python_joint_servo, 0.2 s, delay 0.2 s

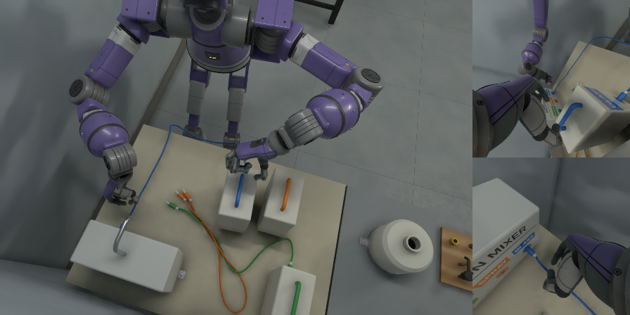R joints 89 31 -56 89 45 -103 131, 602 -157 877, 20 43 -88, 13 -90 -41, 4, tips 18 33 105, 18 61 106, 6 43 74, -10 40 65. L joints 111 67 -65 112 108 -62 -65, 509 181 1056, 52 -7 -85, 13 99 0, 35, tips 16 -13 113, 15 -81 114, 6 -44 75, -10 -40 66. Torso joints 392. Base. Camera 814 166 1840, -41 -2 -91, -16 99 5
right.servo_j([1.550, 0.549, -0.980, 1.559, 0.783, -1.793, 2.294])
right.gripper.move(0.004)
right.move_thumb(0.018, 0.033, 0.105)
right.move_index(0.018, 0.061, 0.106)
right.move_middle(0.006, 0.043, 0.074)
right.move_ring(-0.010, 0.040, 0.065)
left.servo_j([1.932, 1.171, -1.138, 1.959, 1.887, -1.080, -1.140])
left.gripper.move(0.035)
left.move_thumb(0.016, -0.013, 0.113)
left.move_index(0.015, -0.081, 0.114)
left.move_middle(0.006, -0.044, 0.075)
left.move_ring(-0.010, -0.040, 0.066)
torso.move(0.392)
base.move(0.000, 0.000, 0.000)

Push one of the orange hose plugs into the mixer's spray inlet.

right.servo_j([1.502, 0.619, -1.048, 1.826, 0.688, -1.736, 2.201])
right.gripper.move(0.008)
right.move_thumb(0.017, 0.031, 0.107)
right.move_index(0.017, 0.063, 0.108)
right.move_ring(-0.010, 0.040, 0.066)
left.servo_j([1.932, 1.171, -1.138, 1.959, 1.887, -1.080, -1.139])
left.gripper.move(0.014)
left.move_thumb(0.016, -0.025, 0.106)
left.move_index(0.017, -0.069, 0.107)
left.move_ring(-0.010, -0.041, 0.066)
